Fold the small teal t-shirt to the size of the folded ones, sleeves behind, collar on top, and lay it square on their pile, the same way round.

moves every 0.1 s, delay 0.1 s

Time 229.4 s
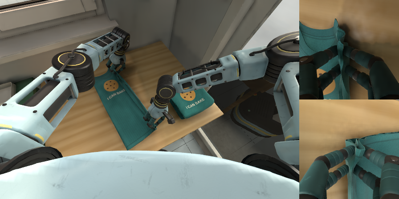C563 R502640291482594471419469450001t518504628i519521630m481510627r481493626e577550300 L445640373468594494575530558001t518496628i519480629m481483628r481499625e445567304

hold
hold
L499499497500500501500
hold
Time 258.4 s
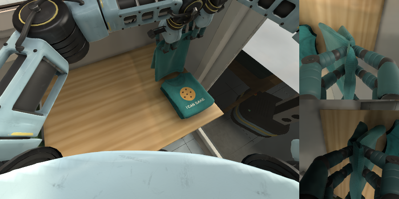C563 R538582376474590536543544421002t518503628i519521629m481520631r481502629e593538291 L511584358483590541457456579001t519510628i519493626m481491627r481512629e450538304

R506505485 L506505486499500499500
R507505485499500500500 L506505485
R507506484 L507506484
R508506483498500499500 L507506483
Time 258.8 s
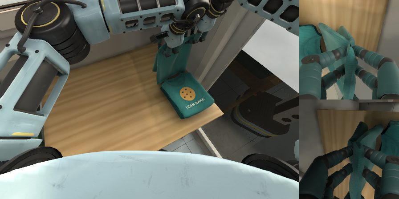C563 R540584372475590536543544421002t518503628i519521629m481520631r481502629e597538288 L513586354484590540457457579001t519510628i519493626m481491627r481512629e450539304

R508506482 L508506482499500499500
R509506481 L509506481
R509507480498500499500 L509507479498500499500
R510507479 L510507479
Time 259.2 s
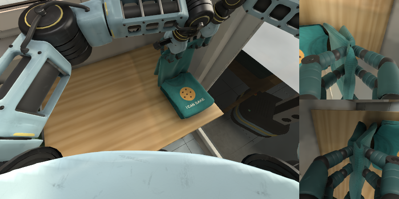C563 R543586367475591535544542421002t518503628i519521629m481520631r481502629e601539285 L516588349485591539456458580001t519510628i519493626m481491627r481512629e451539304

R510508478498500499500 L510507478498500499500
R510508478498500499500 L510508479498500499500
R510509478498500499500 L510509478
R510510478498500499500 L510510478498500499500
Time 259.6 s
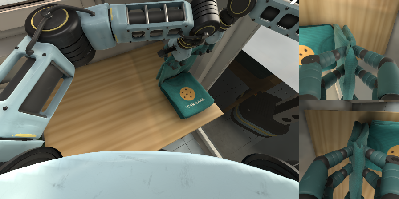C563 R546589360476591533544540420002t518503627i519521629m481520631r481502629e606540281 L519590342485592537456460580001t519510628i519493626m481491627r481512629e452541304

R510512478498499499500e511503487 L510512478
R510513478498499499500e511502486 L510513478498500499500
R510514479498500499500 L510514478498501499500
R510515479498500499500 L510515478
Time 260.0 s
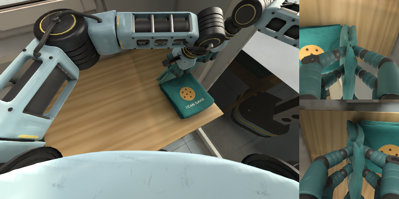C563 R551593352477592531545538419002t518503627i519521629m481520631r481502629e611542274 L523595334486592536455462581001t519510628i519493626m481491628r481512628e455543304

R510516479498500499500 L510516479498500499500
R510517479498500499500 L510517479498500499500
R510517479498500499500 L510516479
R510517479498500499500 L509516479498500499500
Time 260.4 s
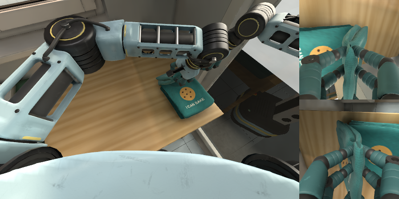C563 R554598347478593529545536419002t518503627i519521629m481520631r481502629e614543271 L527600329487593534455464582001t519510628i519493626m481491628r481511628e457545303

R510516479498500499500 L509516479
R509516480498500499500 L509516480498500498500
R509516481498500499500 L509516481
R509516482 L509516481
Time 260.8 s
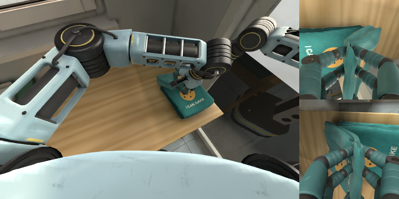C563 R557604340479594528546534418002t518503627i519521629m481520631r481502629e617546266 L530605322488594532455466582001t519510628i519493626m481491628r481511628e460548303

R508516482498500499500 L509516481499500499500
R508515482 L508515482
R508514483498500499500 L508515483498501499500
R508514483 L507514484
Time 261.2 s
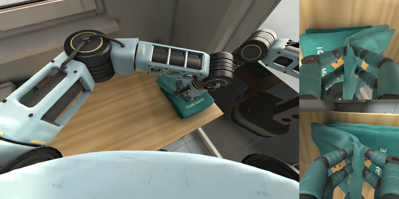C563 R561609335480594526546532417002t518503627i519521629m481520631r481502629e619548261 L533611316489594531454467583001t519510628i519493626m481491628r481511628e463551302

R507514484498500499500 L507513484498500499500
R507513485 L506513485
R506512486498500499500 L506512486499500499500
R505511487 L505511487499500499500
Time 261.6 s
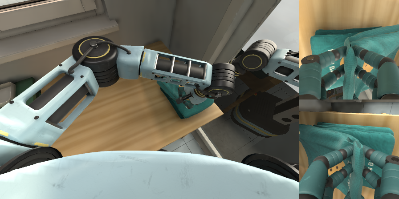C563 R564615329481595524546530417002t518503627i519521629m481520631r481502629e621550256 L536616311490595529454469584001t519510628i519493626m481491628r481511628e466554300

R505511488498500499500 L505511487498500499500
R505510489 L505510488
R504509490 L504509490498500499500
R504508491499500499500 L504508491
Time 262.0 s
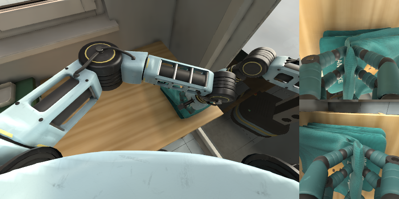C563 R565618326482596523547529416002t518503627i519521629m481520631r481502629e621550254 L538620308490596528454471584001t519510628i519493626m481491628r481511628e468556299

R502505493 L502505493
hold
hold
hold
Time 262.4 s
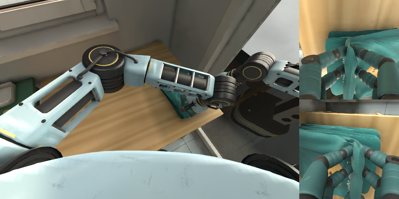C563 R567620324482596522547528416002t518503627i519521629m481520631r481502629e622551252 L539622305491596527454472584001t519510628i519493626m481491628r481511628e469557299

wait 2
R500499497t500519485i500464480m500457471r500533469 L500499498t499478487i500529480m500533476r500466476
R501499496499500500500t500498498i500481493m500476488r500510490 L500498497499500499500t500495497i500510495m500513493r500485492
R502499494t500472504i500504501m500503499r500477502 L501498496t500516503i500484504m500486503r500512502
R502499494498500499500t501466504i500513502m500514500r500465502 L501498495498500499500t500524503i500474505m500475503r500523503
